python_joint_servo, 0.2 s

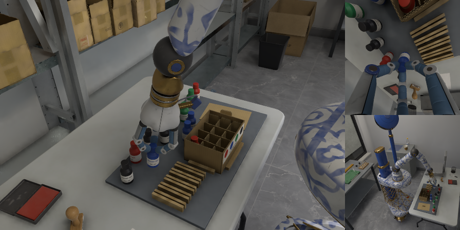R joints -26 44 3 111 -26 14 -79, 495 225 671, 23 6 -97, -66 74 -12, 15, tips 0 -16 145, 13 7 145, -13 8 145. Torso joints 411. Base. Camera 90 579 1147, 56 -59 -59, -73 -68 -3
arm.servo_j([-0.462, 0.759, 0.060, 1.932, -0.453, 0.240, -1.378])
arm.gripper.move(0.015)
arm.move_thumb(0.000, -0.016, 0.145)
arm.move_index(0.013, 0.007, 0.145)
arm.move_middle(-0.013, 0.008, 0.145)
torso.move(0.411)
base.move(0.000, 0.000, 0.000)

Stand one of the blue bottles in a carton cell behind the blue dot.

arm.servo_j([-0.344, 0.661, 0.126, 2.006, -0.452, 0.281, -1.449])
arm.gripper.move(0.000)
arm.move_thumb(0.000, -0.009, 0.142)
arm.move_index(0.003, 0.002, 0.140)
arm.move_middle(-0.003, 0.001, 0.140)
